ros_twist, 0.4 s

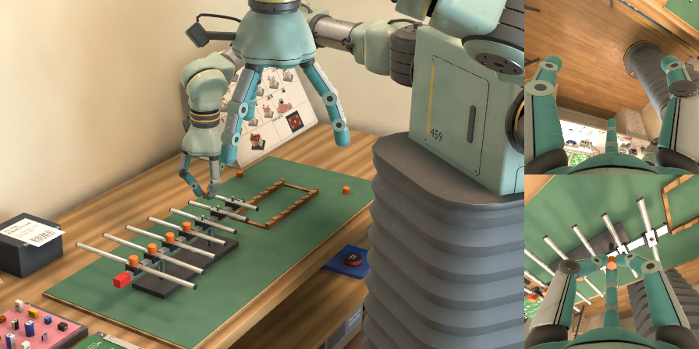R 384 -447 145, 0 0 -100, -91 41 0, 12, tips 0 -14 146, 13 7 147, -12 7 146. L 526 227 535, 0 0 -100, 0 -100 0, 142, tips 0 82 147, 71 -41 147, -71 -41 147. Base. Camera 911 1122 906, -35 -85 -40, -92 38 1

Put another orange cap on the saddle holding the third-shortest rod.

right_twist: {linear: {x: 0.021, y: 0.036, z: -0.015}, angular: {x: 0.00, y: 0.00, z: 0.00}}
right_gripper: {position: 0.000}
right_thumb: {thumb_x: 0.000, thumb_y: 0.000, thumb_z: 0.000}
right_index: {index_x: 0.000, index_y: 0.000, index_z: 0.000}
right_middle: {middle_x: 0.000, middle_y: 0.000, middle_z: 0.000}
left_twist: {linear: {x: 0.000, y: 0.000, z: 0.000}, angular: {x: 0.00, y: 0.00, z: 0.00}}
left_gripper: {position: 0.142}
left_thumb: {thumb_x: 0.000, thumb_y: 0.000, thumb_z: 0.000}
left_index: {index_x: 0.000, index_y: 0.000, index_z: 0.000}
left_middle: {middle_x: 0.000, middle_y: 0.000, middle_z: 0.000}
cmd_vel: {linear: {x: 0.000, y: 0.000}, angular: {z: 0.000}}
